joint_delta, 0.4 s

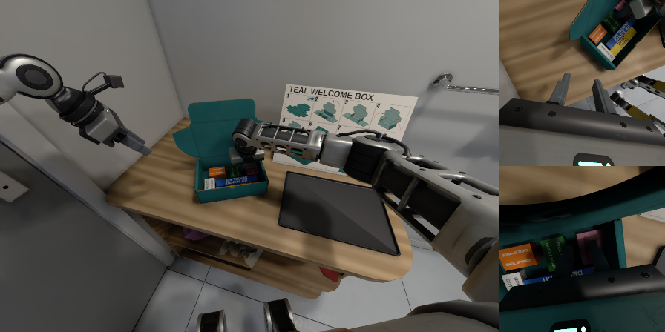R joints 68 16 -83 73 53 -77 56, 559 -67 34, 30 -5 -95, 5 -100 7, 30. L joints 109 57 -110 98 109 -61 -21, 504 222 212, 23 -36 -90, -84 -54 0, 40. Torso joints 398. Base. Head -8 46. Camera 119 -11 493, 69 -10 -72, -14 -99 0

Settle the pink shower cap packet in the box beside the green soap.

R499490497491496500504492 L500499500499501499499500 B500500500 E499499
